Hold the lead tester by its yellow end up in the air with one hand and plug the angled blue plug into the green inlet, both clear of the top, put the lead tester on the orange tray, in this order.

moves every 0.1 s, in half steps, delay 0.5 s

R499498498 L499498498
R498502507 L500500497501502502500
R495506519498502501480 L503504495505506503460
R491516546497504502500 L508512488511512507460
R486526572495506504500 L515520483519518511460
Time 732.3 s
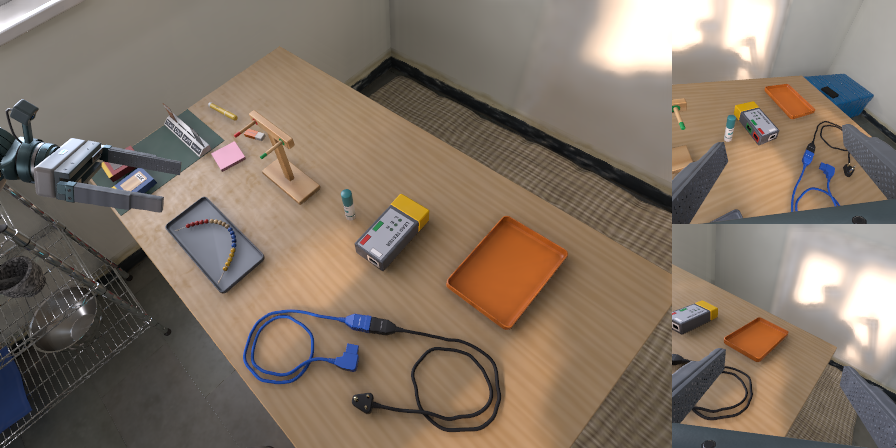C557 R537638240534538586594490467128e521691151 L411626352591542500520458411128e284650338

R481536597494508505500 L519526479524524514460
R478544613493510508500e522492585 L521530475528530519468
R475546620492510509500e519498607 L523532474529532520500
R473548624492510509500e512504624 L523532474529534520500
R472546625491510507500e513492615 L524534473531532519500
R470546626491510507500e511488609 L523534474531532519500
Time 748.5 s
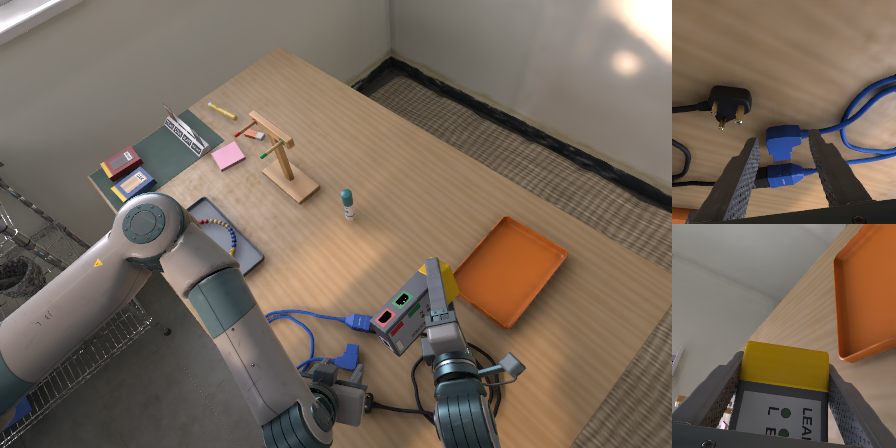C557 R521683331499529596528592472082e527686185 L474703295510587548402500520054e414621325

L497498500502500499460
L497498500502500499460
L497498500500500500460
L497498500500500500490
L497498500500500500490
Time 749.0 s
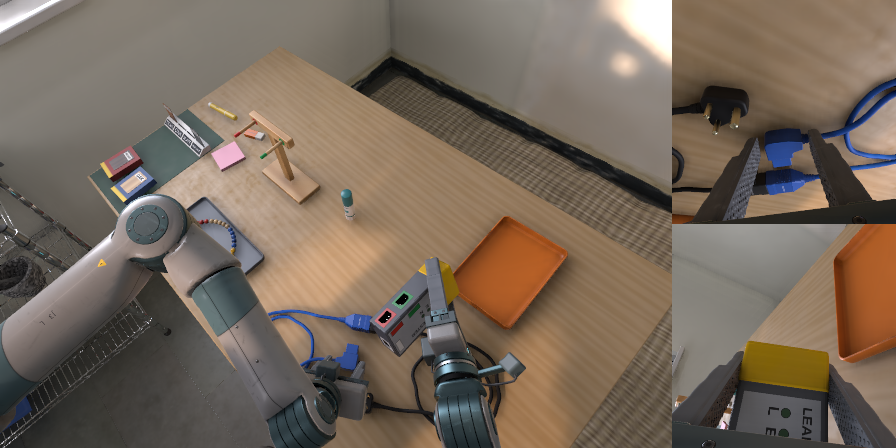C557 R521683331499529596528592472082e527686185 L474705296510587548402500520054e414622325

L497498500500500500490
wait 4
L497486500
L497474500
L498452501496500498500
L497438502489498496500
L496430508479494493500
L494430512470490491500
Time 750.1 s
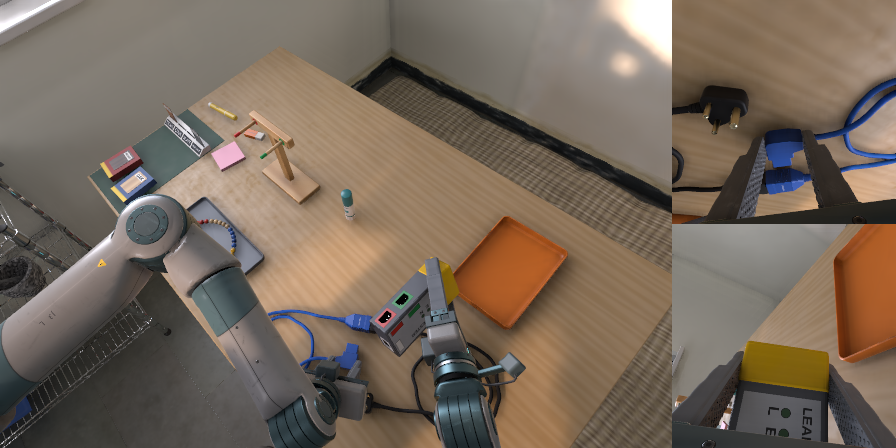C557 R521683331499529596528592472082e527686185 L474705297510587549402500520041e414622325

L495434517463486489500
L497436518456486487500
L497438518453486486500
L497440518453486486500
L498444520453484486500
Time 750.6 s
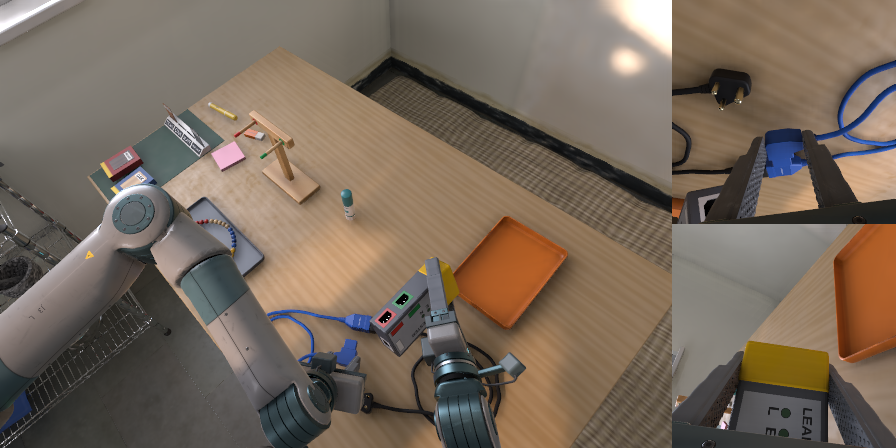C557 R521683331499529596528592473082e527686185 L474695297511590543402503518041e408616329

L499446518453484486500
L501446520453484486500
L502448519453486486500
L503450520453484486500
L506452521453484486500
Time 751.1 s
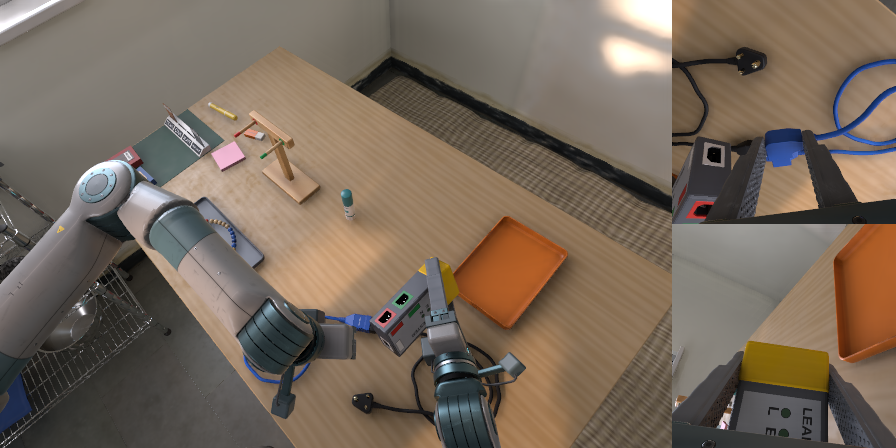C557 R521683331499529596528592472082e527686185 L474684300516597519401514507041e395616338

L509454521455484485500
L509456521455484485500
L512458521453484486500
L515460522452484485500
L517464522452486485500
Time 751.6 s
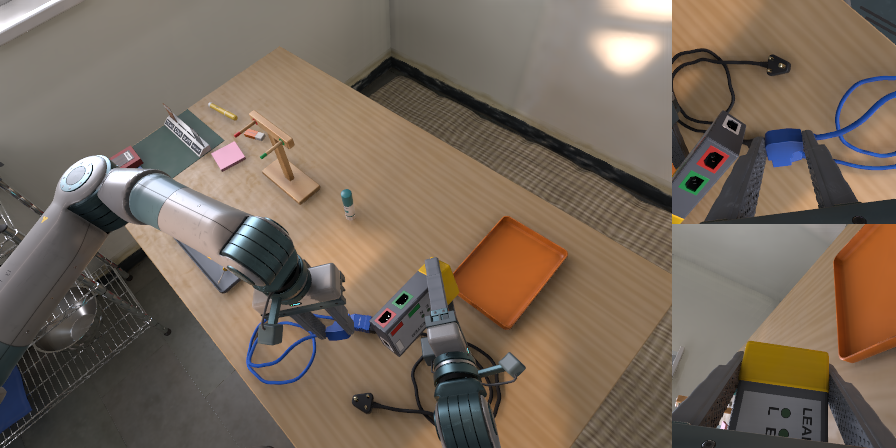C557 R521683331499529596528592472082e527686185 L474674304524597490403523491041e382621346

L519466521452484485500
L520470522453486486500
L523470520453484486500
L525472521453484486500
L526474520453484486500
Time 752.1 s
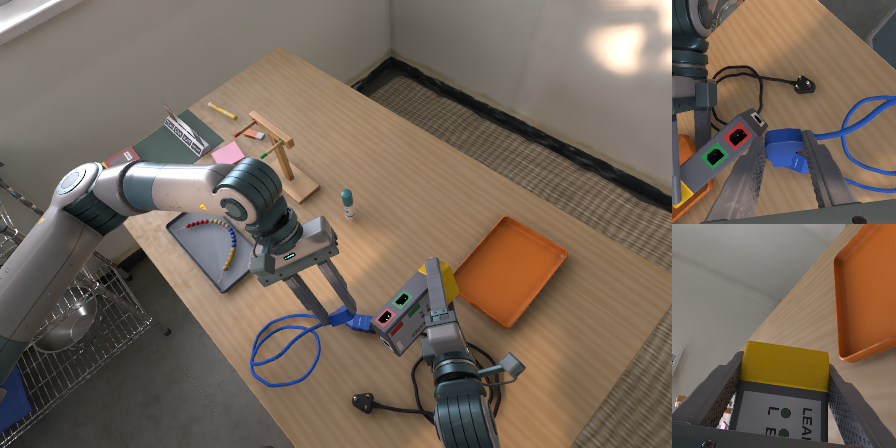C557 R521683331499529596528592472082e527686185 L477666308535586463407526472041e373630350

L527478522452484485500
L532480521452484485500
L532482521452484485500
L533482519453484486500
L533484519453484486500
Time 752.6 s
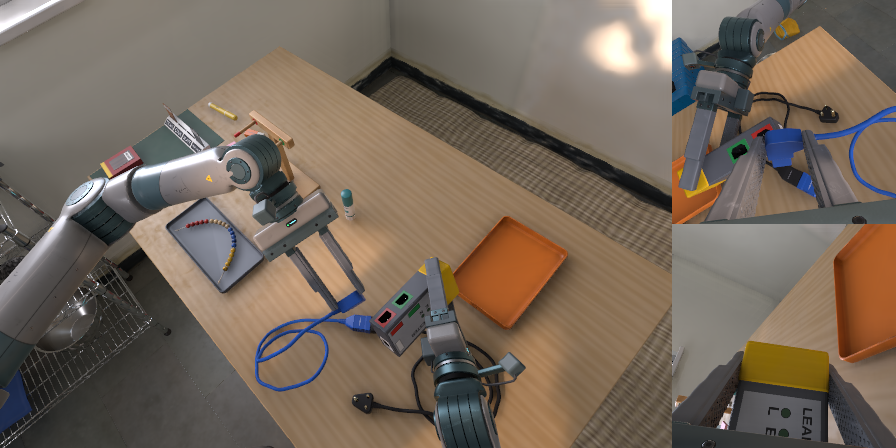C557 R521683331499529596528592472082e527686185 L482659313549565441414522453041e368643351

L535486518455484485500
L535494515458486485500
L532502511463488489500
L527516504473490491500
L522526495482492494500
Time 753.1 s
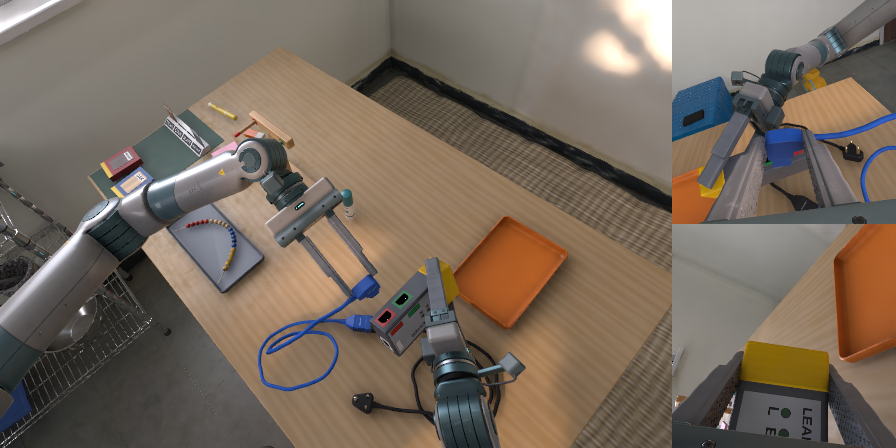C557 R521683331500529596528592472082e527686185 L488656317560541431421514440041e368654349

L517530492489496496500
L509526493
L503516495
hold
hold
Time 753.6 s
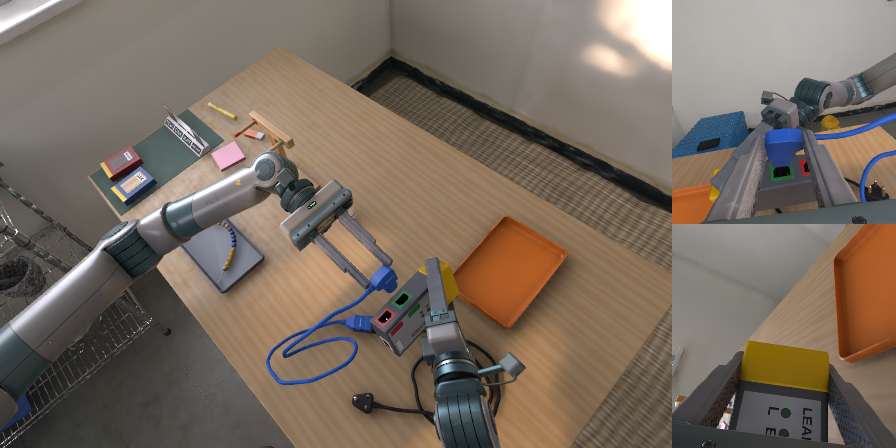C557 R521683331500529596528592472082e527686185 L495656320568516429427503431041e370666344

hold
L499498498
hold
hold
hold
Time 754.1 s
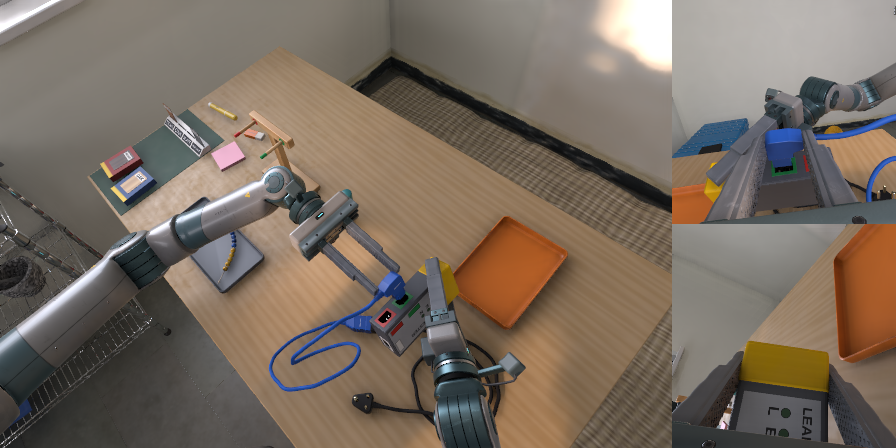C557 R521683331499529596528592472082e527686185 L497661319570512429429500430041e371671342

hold
hold
hold
hold
L499498498498500501500
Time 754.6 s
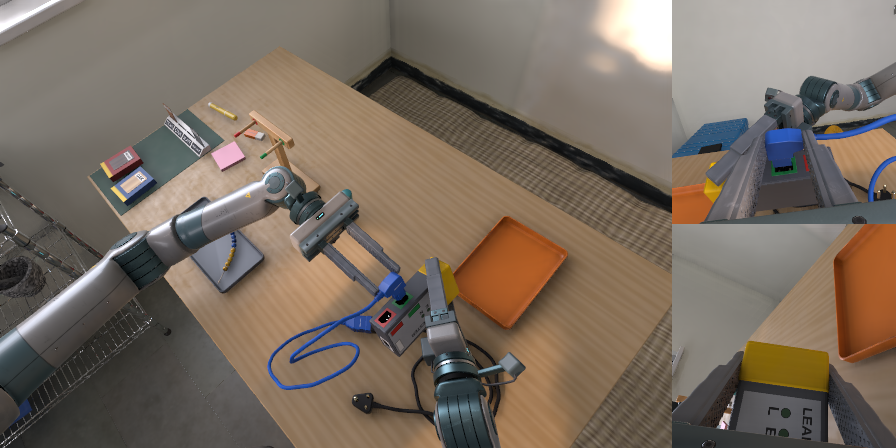C557 R521683331499529596528592472082e527686185 L497661319570512429429501430041e371671342

L500502497496502501500
L500504497494502502500
L502506496
L500508497
L499508496
L499508496
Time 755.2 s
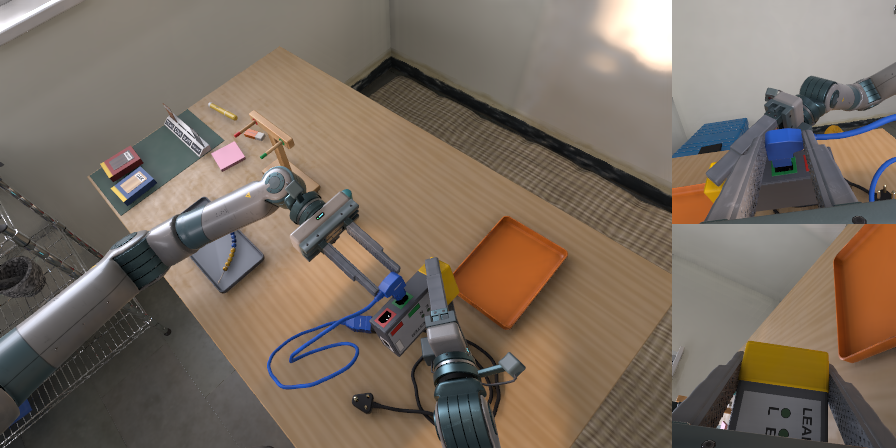C557 R521683331499529596528592472082e527686185 L497661319569512429429500430041e371671342

L501508494
R497496500498500501500 L501508494
R497494500 L502510496
R497492500498502504500 L500510497501500502500
R497492500498502504500 L501510494
